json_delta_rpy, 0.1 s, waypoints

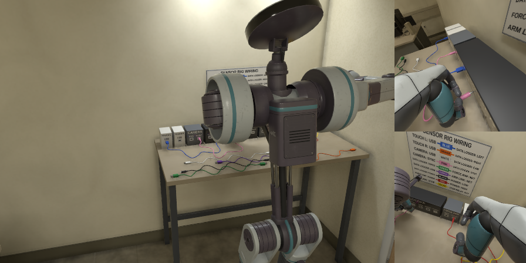R 724 -450 217, 2 27 -96, 100 -8 0, 11, tips 24 36 133, 26 80 135, 9 54 92. L 837 -148 44, 26 -18 -95, 0 -98 19, 0, tips 23 -45 133, 27 -70 135, 9 -55 79. Base. Camera -950 515 817, 91 -21 -36, -23 -97 -2

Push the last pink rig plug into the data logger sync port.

{"right": {"position": {"x": 1.0, "y": 0.4, "z": -0.5}, "rotation": {"roll": 0.4, "pitch": 0.3, "yaw": 0.0}, "thumb": {"thumb_x": -0.1, "thumb_y": -0.8, "thumb_z": 0.0}, "index": {"index_x": 0.0, "index_y": 0.5, "index_z": -0.4}, "middle": {"middle_x": 0.0, "middle_y": -0.2, "middle_z": -0.6}}, "left": {"position": {"x": 1.3, "y": 0.4, "z": -0.6}, "rotation": {"roll": -0.1, "pitch": 0.3, "yaw": -0.1}, "grip": 0.01, "thumb": {"thumb_x": 1.9, "thumb_y": -6.9, "thumb_z": -3.5}, "index": {"index_x": 1.0, "index_y": 7.0, "index_z": -3.9}, "middle": {"middle_x": 0.0, "middle_y": 0.0, "middle_z": -0.1}}, "base": {"forward": 0.1, "left": -0.4, "turn_left": 0.0}}
